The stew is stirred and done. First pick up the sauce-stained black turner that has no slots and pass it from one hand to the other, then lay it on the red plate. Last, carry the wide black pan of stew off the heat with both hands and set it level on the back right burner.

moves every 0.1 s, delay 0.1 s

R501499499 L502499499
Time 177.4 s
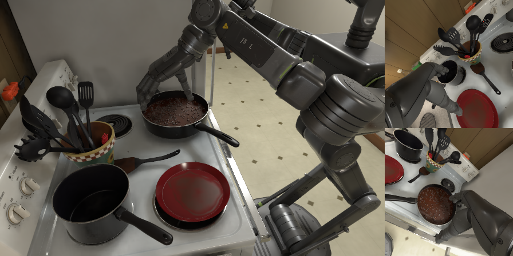C538 R521588476500600500402500482096t515488623i521606624m504606625r487607622l472604602e557568553 L485580388500600500598500518096t515512623i521394624m504394625r487393622l472396602e564558341

R502498499 L502498499
Re499502499 Le500502501
Re498505498 Le499504503
R501498499e497507497 L501498500e499506504
Re496508496 Le498507504
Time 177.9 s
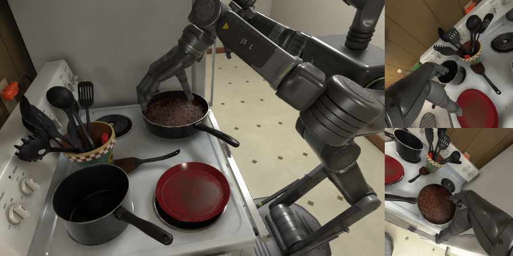C538 R521588476500600500402500482096t515488623i521606624m504606625r487607622l472604602e557570553 L485580388500600500598500519096t515512623i521394624m504394625r487393622l472396602e564560342

Re495510496 Le498509504
Re495511495 Le498509504
Re495511495 Le498510504
Re495510495 L502498499e498509504
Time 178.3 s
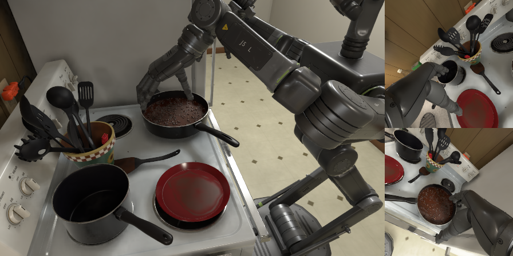C538 R521588476500600500402500482096t515488623i521606624m504606625r487607622l472604602e554574551 L485580388500600500598500519096t515512623i521394624m504394625r487393622l472396602e563564344

Re495510495 Le498509504
Re495510495 Le498509505
R501499500e495510495 L501499499e498509505
R501500499e496508496 L501500499e498507503
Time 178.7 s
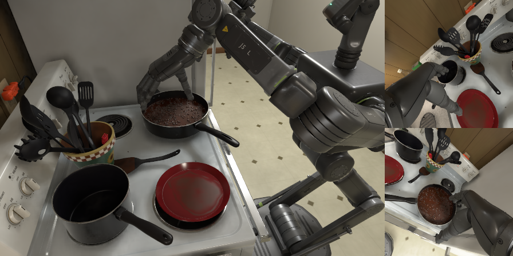C538 R521588476500600500402500482096t515488623i521606624m504606625r487607622l472604602e552579549 L485580388500600500598500518096t515512623i521394624m504394625r487393622l472396602e562568346

Re498504498 Le499504502
R502499499
hold
hold
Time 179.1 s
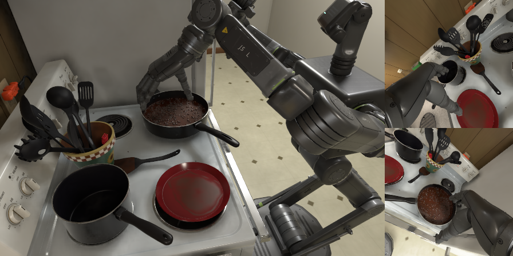C538 R521588476500600500402500482096t515488623i521606624m504606625r487607622l472604602e552580548 L485579388500600500598500519096t515512623i521394624m504394625r487393622l472396602e562569347

hold
hold
hold
Rr500499500
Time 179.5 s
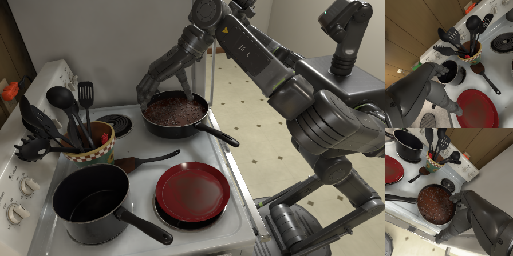C538 R521588476500600500402500482096t515488623i521606624m504606625r487607622l472604602e552580548 L485580388500600500598500518096t515512623i521394624m504394625r487393622l472396602e562569347

Ri501500500m501500500r500480501l501492504
Ri502500500m502500500r501448487l503463506
Ri502500500r502438457l507439486
Rr502460448l506448460
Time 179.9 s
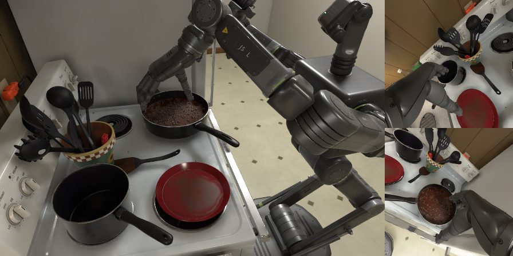C538 R521588476500600500402500482096t515488623i523605624m505606625r488565615l474577609e552580548 L485580388500600500598500518096t515512623i521394624m504394625r487393622l472396602e562569346

Rr502488463l504475456
Rr501499488l500497472
Rr500500498l500500492
Rr500500498l501500498
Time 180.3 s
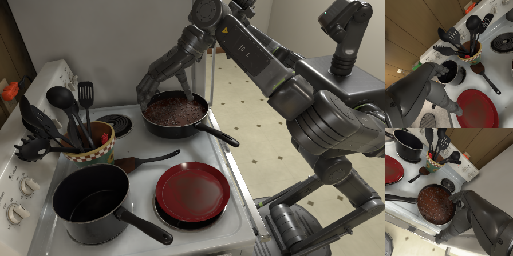C538 R521588476500600500402500482096t515488623i523606624m506606625r490540570l478538562e552580548 L485580388500600500598500518096t515512623i521394624m504394625r487393622l472396602e562569346

Rr500500498l501500498 Li499500500m500507500r500502500
Rr500500498l500501498 Li497500500m500533494r500520501l501508504
Rr500500498 Li495500500m501555473r501551487l503537506
Lm502549457r502561457l507561486
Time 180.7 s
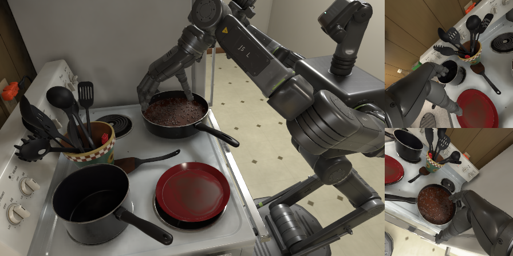C538 R521588476500600500402500482096t515488623i523606624m506606625r490540567l479539560e552580548 L485580388500600500598500518091t515512623i519394624m504418622r487408623l473402605e562569346

Li497500500m502526462r502540448l506552460
Lr502513464l504525456
Lm500502493r501501488l500503472
Lm500500494r500500498l500500492
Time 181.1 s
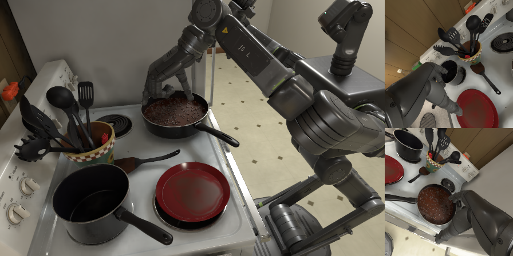C538 R521588476500600500402500482096t515488623i523606624m506606625r490540566l479539560e552580548 L485580388500600500598500518072t515512623i515395624m506456579r490460570l479462566e562569346

Rt500503501i500494501m500497500 Lt500498501i500507502m500500496r500500496l500499496
R502500499497500499500t500508501i500489501m500492500 L499500500499503501500t500492501i500512501
R502502498494500498500t500512501i500486501m500488500 L496503502499507502500t500488501i500515498
R502505496488499495500t500512500i501488500m500488500 L490507505497514503500t500487501i500511494
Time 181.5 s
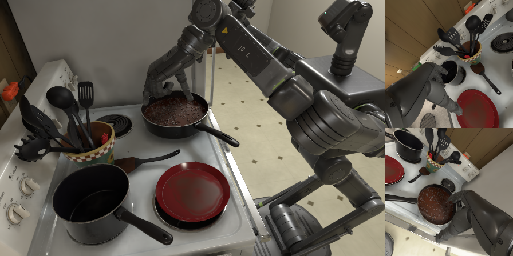C538 R521588476501600497402501481090t515494624i523596626m506600625r490540566l479539560e552581549 L484580388499600499599501515062t515508624i515405626m506457575r490460566l478461560e561570346

R503507494481499492500t500511500i501489500m500488500 L484510507495520505500i500511487
R504509491477499489500t500512500i500489500m500488500 L480513509494525506500i501511485
R505509488474498487500t500514500i500489500m501488500 L479515510492528508500t500499497i500503492
R506509485474498486500t500512500i500488500m501488500 L479516510491528510500t500495493i500503496
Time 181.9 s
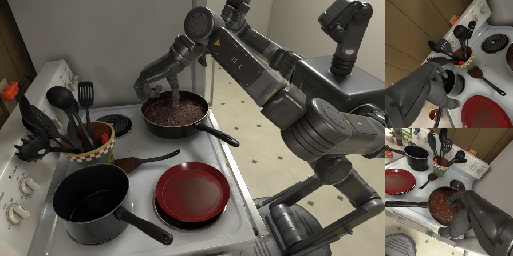C538 R522592471515594469403508478059t515509624i524581626m506584625r490540566l479539560e557591556 L476585391491599493598508483043t515497625i516422610m506457575r490460566l478461560e558576346

R506508484474499486500t500510500i500488500m500488500 L480517510491527511500t500489485i500502498
R507506482474500486500t500509500i500494500m500489500 L481518510491527512500t500489484e495517497
R507505482475500485500t500508500i500496500m500495500 L482519510490526513500t500493494e496518496
R506505482475500484500t500503500m500496500 L485518511488525514500t500493501i501509497m500500497r500499498l501500498
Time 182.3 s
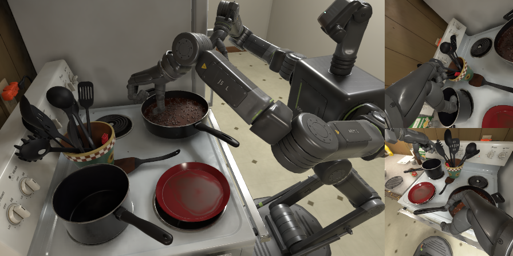C538 R525594463533570436406519472032t515522624i524569626m506570625r490540566l479539560e564599562 L466593396470594486581517443029t516484609i516424608m506457575r490460566l478461560e556584345

R505505482475500483500t500499500m500499500 L487520511488525515500t500499497i500500501m500500499r500499500l501500500
R504503483476501483500t500504499i499497499m500496499r500501499l500500499 L491519513487524516500t500498498i500503500r500500499l500500499
R503503484477501482500t500502500i500499500m500499500r500501500 L494520513487522517500t500502496i499495501m500500502r500500501l500500501
R502502484477502482500t500504499i500498499m500498499 L495519515487521519500m500500501
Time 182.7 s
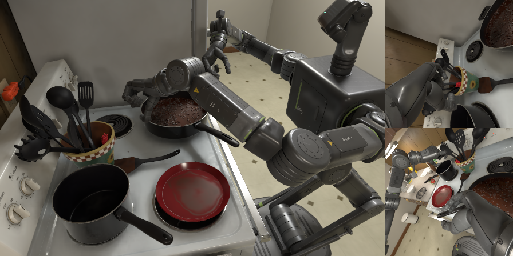C538 R527595455546532417412531463026t515526624i523566625m506567625r490540566l479539560e568605564 L459602402444582485550518416024t516481608i517427607m506457573r490460565l479461559e555593344

R500502485478503481500t500500501i500501500m500501500e505509503 L493521514486519520500
R497501486479504480500e501508500 L486523509486515520500i500499500
R494501486479505480500e497511497 L477525502487511521500
R490502486480505479500 L468525494488506521500
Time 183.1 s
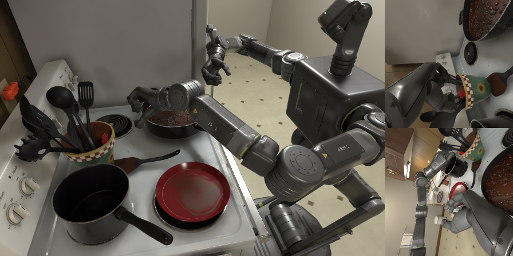C538 R526595449545489411421542455025t515526625i523567625m506567625r490541566l478539559e568609565 L453610407420558487522510403028t516482607i516423607m506457574r490460566l479461559e554603343

R488502486481506478500t500500499 L466524487489502519500
R486501485482506478500 L474517488492500514500
R485501485482506478500 L484511491495499509500
R484500486482506478500 L493504495
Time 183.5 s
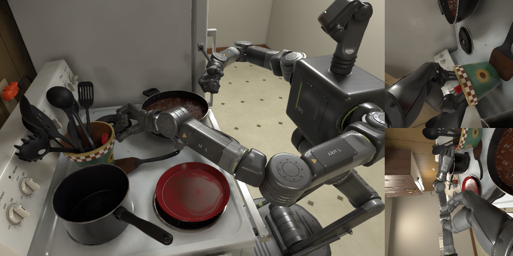C538 R519594443528452417433552447025t515526624i523567625m506567625r490541566l478539559e563619560 L439619403408535483518501402028t516483607i516423607m506457574r490460566l479461559e552610347

R483499486482505478500
R482499486482505478500 L502498500500500501500
R482500485483506477500
R484501485484506476500
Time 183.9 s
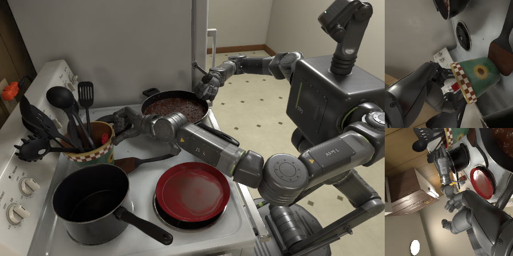C538 R510594438500426433447557437026t515526624i523567625m506567625r490541566l478539559e558635551 L438620402407532483518500402028t516483607i516423607m506457574r490460566l479461559e552610347

R485503484485505476500
R486507481486505474500
R487509478489504473500e486525465
R489511475493503473500
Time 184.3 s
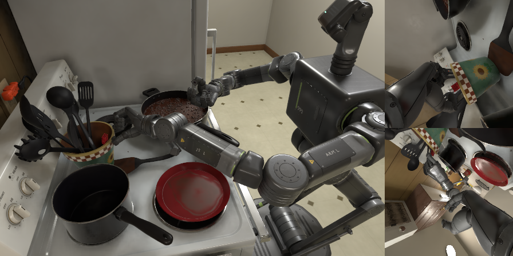C538 R501596431465420452464559428026t515526624i523567625m506567625r490541566l478539559e552648537 L438620402407533482518500402028t516483607i516423607m506457574r490460566l479461559e552611347

R492512473496503472500
R497514473499502471500
R501516474502500472500
R506517477506500472500
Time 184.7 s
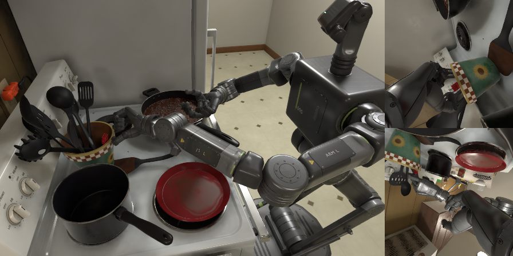C538 R497603420433439457488566425026t515526624i523567625m506567625r490541566l478539559e544648524 L438620402407533482519500402028t516483607i516423607m506457574r490460566l479461559e552611347

R509518479510499473500
R511517483514499475500e478476479
R509514488517499478500
R504511495521500481500
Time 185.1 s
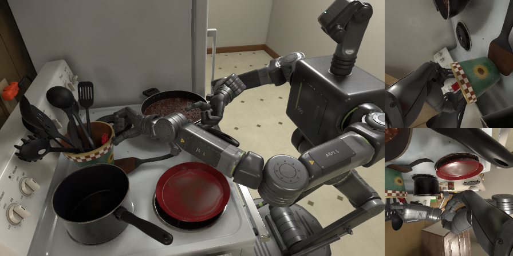C538 R499612411417477449517576437026t515526624i523567625m506567625r490541566l478539559e534638515 L438620402407533482518500402028t516483607i516423607m506457574r490460566l479461559e552610347

R497509502524501484500
R492510507526503487500
R490514510527504489500
R491522509527505489500
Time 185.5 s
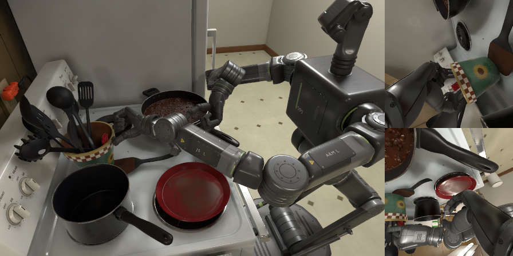C538 R497619413414514451534588467026t515526624i523567625m506567625r490541566l478539559e527622508 L438620402407533482519500402028t516483607i516423607m506457574r490460566l479461559e552611347

R493529507527505490500
R496533506526505491500
R498533505523505492500
R500526504516504495500
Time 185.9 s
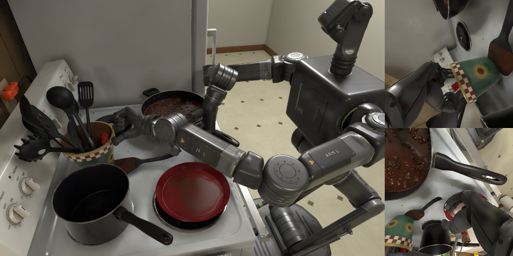C538 R494634417416543468546589500026t515526624i523567625m506567625r490541566l478539559e525617498 L438620402407533482519500402028t516483607i516423607m506457574r490460566l479461559e552611347

R501517503510503497500
R501508502505501498500
hold
R501499500500500500500
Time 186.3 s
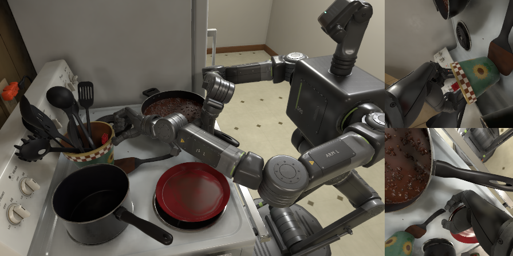C538 R494641418417551477550586510026t515526624i523567625m506567625r490541566l478539559e525617495 L438620402407533483518500402028t516483607i516423607m506457574r490460566l479461559e552610347

hold
hold
hold
R501498501 L502498501
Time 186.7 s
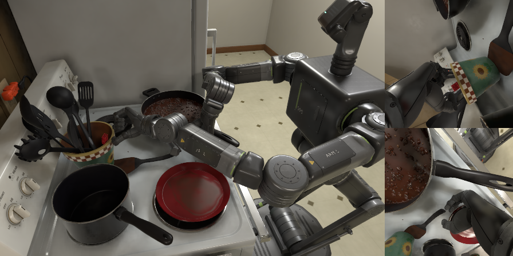C538 R494641418417551477550586510026t515526624i523567625m506567625r490541566l478539559e525617494 L438620402407533483518500402028t516483607i516423607m506457574r490460566l479461559e552610347

R502497501
hold
L502498500
hold
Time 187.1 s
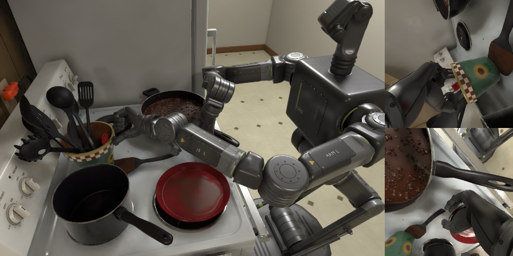C538 R494640418417551477550586510026t515526624i523567625m506567625r490541566l478539559e524617495 L438620402407533483518500402028t516483607i516423607m506457574r490460566l479461559e552610347

hold
L495499499
L488500498
L482501497
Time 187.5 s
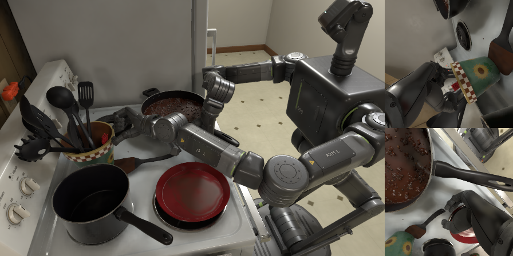C538 R494640418417551477550586510026t515526624i523567625m506567625r490541566l478539559e524617495 L436620402407533483518500402028t516483607i516423607m506457574r490460566l479461559e551610349

L478501497
L482503500
L488506504
L494505506500500500500
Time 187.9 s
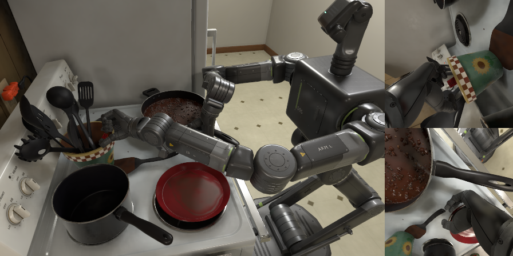C538 R494640418417551477550586510026t515526624i523567625m506567625r490541566l478539559e524617494 L428621401407533483518500402028t516483607i516423607m506457574r490460566l479461559e548611359

L499504507
L502502506
L504500505
L505498505
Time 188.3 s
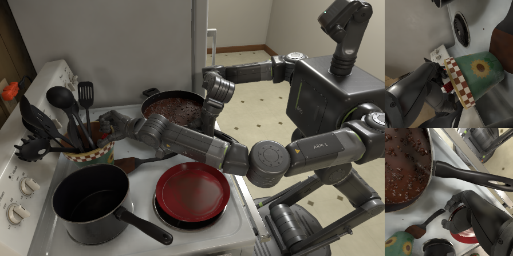C538 R494640418417551477550586510026t515526624i523567625m506567625r490541566l478539559e524617495 L426623404407533483518500402028t516483607i516423607m506457574r490460566l479461559e547611361

L505498505
L505498506e500497499
L505499505e500496498
L504498505
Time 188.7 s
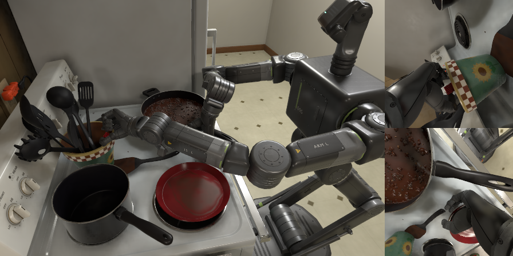C538 R494640418417551477550586510026t515526624i523567625m506567625r490541566l478539559e524617494 L428623406407533483518500402028t516483607i516423607m506457574r490460566l479461559e547610360

R501499500 L504498505
L504498505
L504499505
L504499505
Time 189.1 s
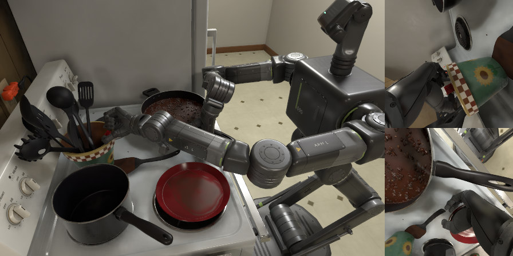C538 R494640418417551477550586510026t515526624i523567625m506567625r490541566l478539559e524617494 L429623408407533483518500402028t516483607i516423607m506457574r490460566l479461559e547609360

L503499505
L503498504
hold
hold
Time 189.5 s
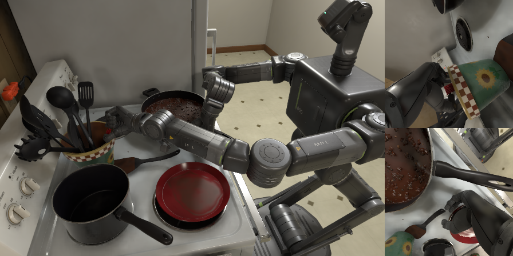C538 R494640418417551477550586510026t515526624i523567625m506567625r490541566l478539559e524617494 L429623410407533483518500402028t516483607i516423607m506457574r490460566l479461559e547609360

L501499498
L501499497
L501498497
hold
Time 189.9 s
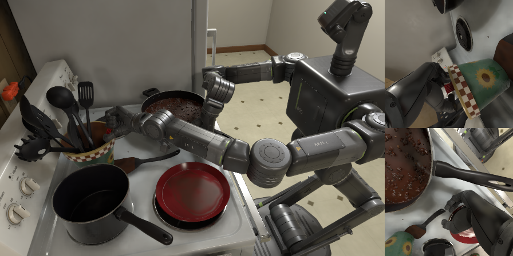C538 R494640418417551477550586510026t515526624i523567625m506567625r490541566l478539559e524617494 L429623409407533483518500402028t516483607i516423607m506457574r490460566l479461559e547609360

hold
hold
R501503500 L506498500
R500507500 L512498500
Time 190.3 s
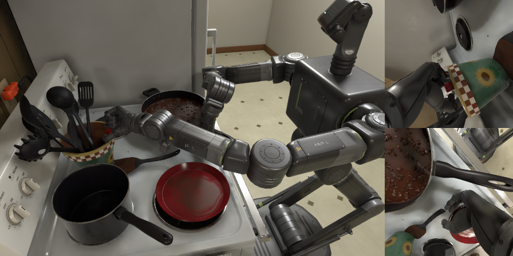C538 R494640418417551477550586510026t515526624i523567625m506567625r490541566l478539559e524617495 L429623409407533483518500402028t516483607i516423607m506457574r490460566l479461559e547609359

R499512500 L518497500
R498516499 L521497500
R496515498 L518502500500502497500
R493511498 L512509500501504493500
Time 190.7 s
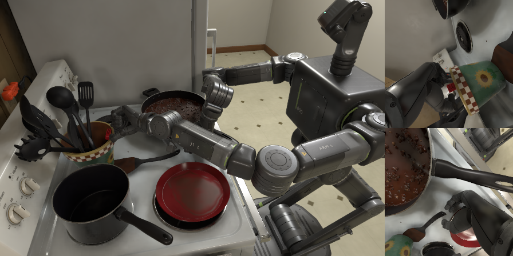C538 R493647418417551478550586510026t515526624i523567625m506567625r490541566l478539559e525620495 L436622408407533483518500402028t516483607i516423607m506457574r490460566l479461559e550609351

R490507498 L505514501501505490500
R490507498 L499518501501507488500
R490507497 L497517502502507489500
R490506497 L496514502502506491500
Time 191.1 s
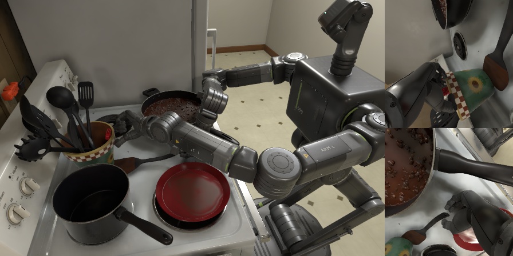C538 R489651416417551477550586510026t515526624i523567625m506567625r490541566l478539559e525622494 L437630409412548491509499400028t516483607i516423607m506457574r490460566l479461559e549611355

R492504498 L495507501
R495503499 L496502500500501498500
L497499500
L498498500
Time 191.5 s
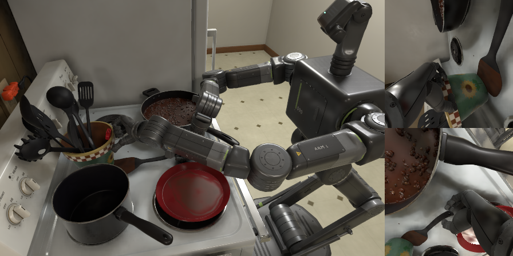C538 R485653415417551477550586510026t515526624i523567625m506567625r490541566l478539559e525622493 L435633409416554496505500400028t516483607i516423607m506457574r490460566l479461559e547612360

hold
L500499500
hold
hold
